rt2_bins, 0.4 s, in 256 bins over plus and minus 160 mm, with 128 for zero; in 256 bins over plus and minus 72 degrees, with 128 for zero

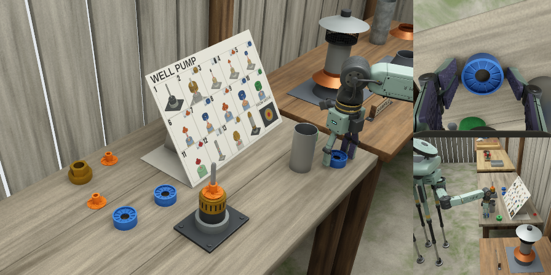R 704 -157 23, -1 0 -100, 11 99 0, 71. Base. Camera 184 761 740, 63 -54 -56, -65 -76 2

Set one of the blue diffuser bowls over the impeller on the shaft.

0 128 128 127 128 128 128 164 128 128 128
